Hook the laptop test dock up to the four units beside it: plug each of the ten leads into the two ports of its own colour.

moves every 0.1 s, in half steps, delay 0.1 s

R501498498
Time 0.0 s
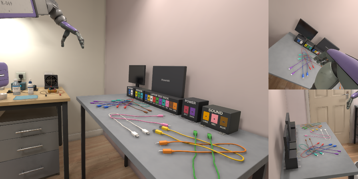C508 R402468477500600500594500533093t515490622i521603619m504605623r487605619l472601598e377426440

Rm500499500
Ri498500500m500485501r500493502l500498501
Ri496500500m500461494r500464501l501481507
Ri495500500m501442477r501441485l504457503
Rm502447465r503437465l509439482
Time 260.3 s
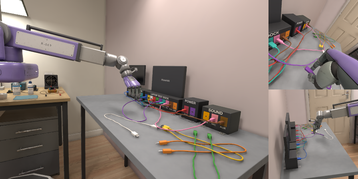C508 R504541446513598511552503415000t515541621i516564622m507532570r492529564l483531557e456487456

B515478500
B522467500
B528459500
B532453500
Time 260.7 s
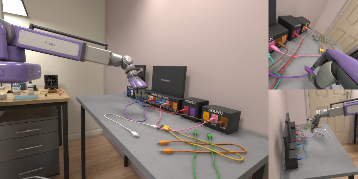C508 R515541439513598511552503415000t515541621i516564622m507532570r492529564l483531557e465487450

B533450500
B532452500
B531454500
B527460500
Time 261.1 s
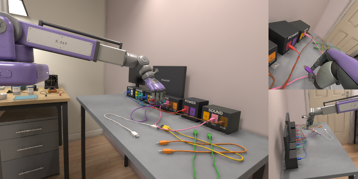C508 R536541423513598512552503415000t515541621i516564622m507532570r492529564l483531557e485487435

B521468500
B515479500
B507491500
hold
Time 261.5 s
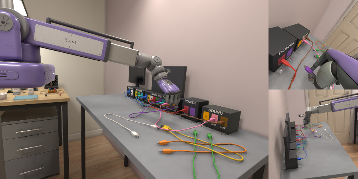C508 R548541414513598512552503415000t515541621i516564622m507532570r492529564l483531557e499487425

hold
hold
hold
hold
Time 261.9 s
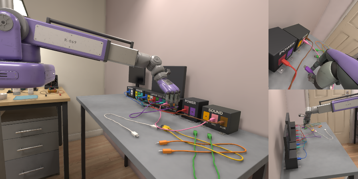C508 R547541415513598511552503415000t515541621i516564622m507532570r492529564l483531557e499487425

hold
R506496506
R515494514
R528496522
R537500528
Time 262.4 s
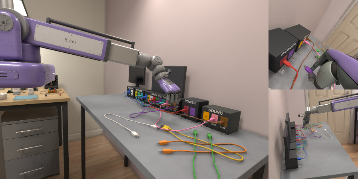C508 R549541416513598511552503415000t515541621i516564622m507532570r492529564l483531557e501487426

R545506530
R545510530
R541510525
R529506518501500498500
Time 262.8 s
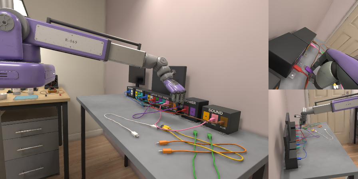C508 R557542422513599511552503415000t515541621i516564622m507532570r492529564l483531557e510488431

R515502510
hold
hold
hold
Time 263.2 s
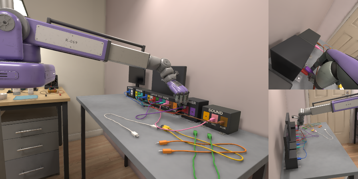C508 R562543425513598512552503415000t515541621i516564622m507532570r492529564l483531557e514489434

R499502497t502506498i500493499
R499506497t503505499i500495499
R499508497t502504499i500495499m500500501l501500501
R498508499t501503499i500496499m500500502l501500502
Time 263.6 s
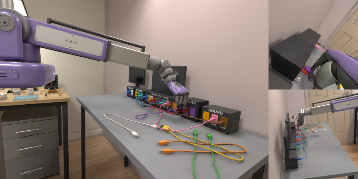C508 R562544425513598512552503415000t516540621i515565623m507532570r492529564l483531557e514490433

R498506499m500500503r499500500l501500503
R498506499i500497500r499500501
R498504499t500503499m500501503r499500501l501500503
Rr500501501l501500503
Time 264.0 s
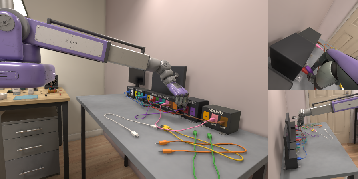C508 R562546425514598512552503415000t516540621i515565623m507532573r492529566l483531558e514491434

Rt499504499i500496499m500501502
Rm500500502l500500503
hold
Rr499500500
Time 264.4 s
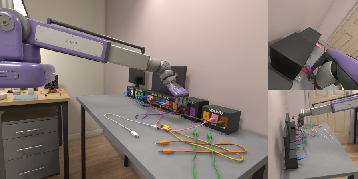C508 R561546425514598512552503415000t516541621i515565622m507533575r492530568l483531560e513491434

R495494497t500508497i501491498
R490486494t501513495i502486497m500500499r500500498l501500500
R487484480t501514495i502485497m500500497r500500496l501500498
R486492463t501514494m500499496l501500497
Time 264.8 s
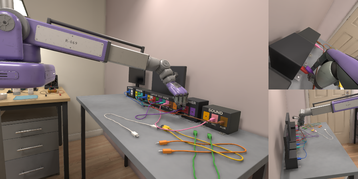C508 R560544424513598512552503415000t515541621i516564622m507533575r492530568l482531561e513491433

R490500451r500500496
R503506450i502487497m500499497r500499497l501500498
R510506457t502515494
R511506467
